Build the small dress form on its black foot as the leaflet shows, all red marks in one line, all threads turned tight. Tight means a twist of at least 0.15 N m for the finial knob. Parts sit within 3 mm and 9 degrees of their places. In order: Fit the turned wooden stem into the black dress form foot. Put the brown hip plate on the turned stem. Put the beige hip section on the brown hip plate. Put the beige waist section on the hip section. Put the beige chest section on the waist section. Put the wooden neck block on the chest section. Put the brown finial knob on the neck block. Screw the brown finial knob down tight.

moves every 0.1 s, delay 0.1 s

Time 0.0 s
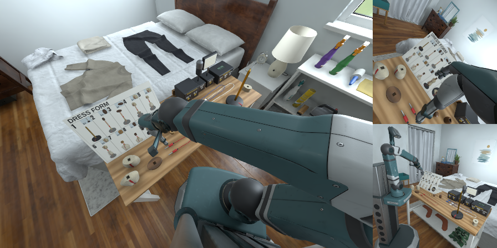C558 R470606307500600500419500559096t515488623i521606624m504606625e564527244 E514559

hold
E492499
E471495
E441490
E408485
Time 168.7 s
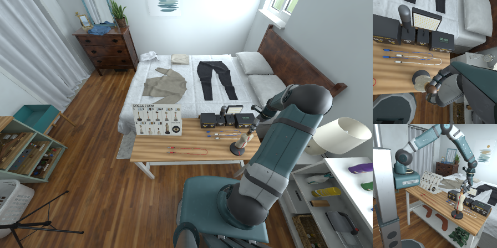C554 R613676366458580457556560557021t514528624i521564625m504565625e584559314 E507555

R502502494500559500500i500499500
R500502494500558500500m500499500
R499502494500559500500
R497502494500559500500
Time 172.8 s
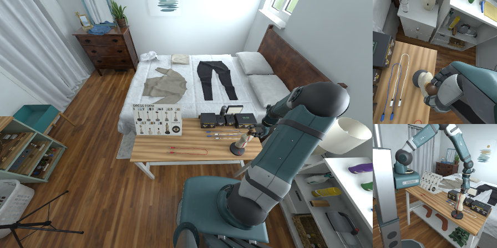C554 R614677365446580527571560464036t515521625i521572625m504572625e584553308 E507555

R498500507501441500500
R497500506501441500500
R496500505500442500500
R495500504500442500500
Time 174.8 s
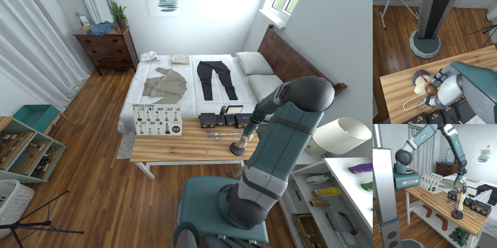C554 R612677364545580539439560448036t515521625i521572625m504572625e576550310 E507555

hold
hold
hold
Rt500505500i500495500m500495500
hold
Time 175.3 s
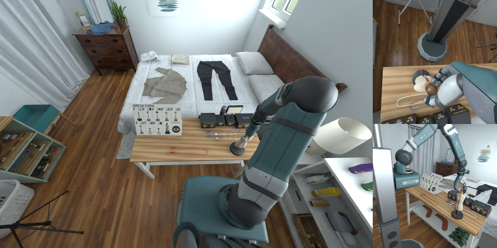C554 R612677364542580543444560443034t515522625i521571625m504572625e576550310 E507555

Rt500505500i500495500m500495500
Rt500501500i500499500m500499500
Rt500504499i500498499m500498499
Rt500506499i500497499
R499500501500509500500m500497499
R498499502500524500500t500505499
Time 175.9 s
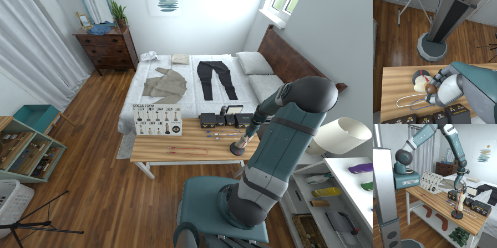C554 R612677364542580543444560443027t515526624i521566625m504569626e576550310 E507555

R497499503500540500500t501506499i499497500m500496499
R497500505500551500500
R498501506500556500500t501505499
R499501507500558500500t501506499i500497499
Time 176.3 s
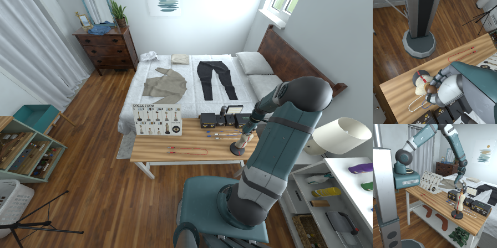C554 R612676364558580516423560478023t515528624i521565625m504568625e576552312 E507555

R501501507500559500500t501508498i500495499m500497500
R503501507501559500500t501509498
R504501506501558499500t501510497i500494498m500497499
R505502505501558500500m500496499
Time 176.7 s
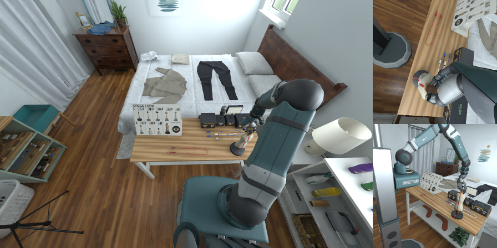C554 R612676365546580461439560551022t515529624i521564625m504566625e578557316 E507555

R506502504500559500500t501509498
R507501502500559500500t501510498i499495499m501497500
R507501500500558500500
R507501499500558500500
